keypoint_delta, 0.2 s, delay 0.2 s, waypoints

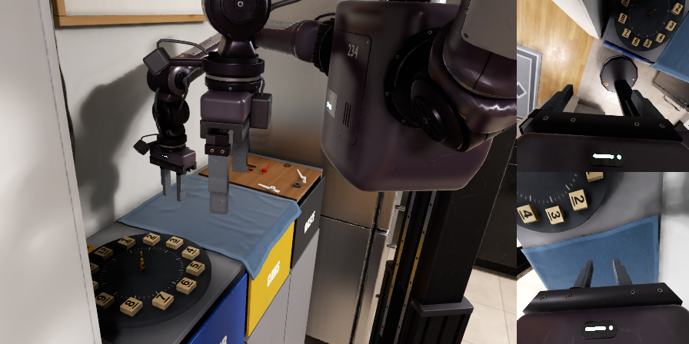R -189 451 867, 0 100 -1, -84 0 54, 37. L -25 211 447, 0 100 0, 15 0 99, 110. Base. Camera 553, 2 40 91, 100 -5 0

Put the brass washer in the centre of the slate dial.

R543503607502500496497500506 L500500499499500501501500501 B500500500
